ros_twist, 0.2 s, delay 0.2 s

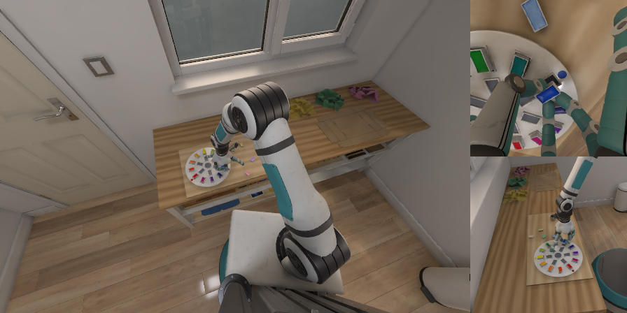R 470 301 51, 0 0 -100, -99 12 0, 20, tips 0 -18 147, 106 -34 135, 10 14 147, -11 15 146, -109 -35 133. Camera 12 195 886, 54 5 -84, 9 -100 0

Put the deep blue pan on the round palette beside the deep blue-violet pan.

twist: {linear: {x: -0.001, y: -0.001, z: -0.028}, angular: {x: 0.00, y: 0.00, z: 0.00}}
gripper: {position: 0.017}
thumb: {thumb_x: 0.000, thumb_y: 0.000, thumb_z: 0.000}
index: {index_x: 0.000, index_y: 0.000, index_z: 0.000}
middle: {middle_x: 0.000, middle_y: 0.000, middle_z: 0.000}
ring: {ring_x: 0.000, ring_y: 0.000, ring_z: 0.000}
little: {little_x: 0.000, little_y: 0.000, little_z: 0.000}
